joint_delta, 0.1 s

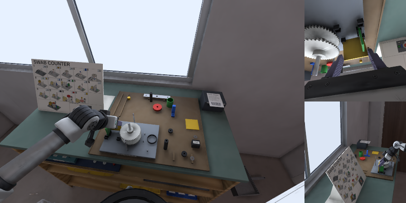R joints -82 89 89 137 107 61 -31, 671 18 97, 50 -27 -83, 47 88 -1, 67. Torso joints 620. Base. Head -20 43. Camera 248 -29 596, 68 -25 -69, -34 -94 0

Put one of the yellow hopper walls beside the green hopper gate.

R466472520524553469502490 B500500500 E499500
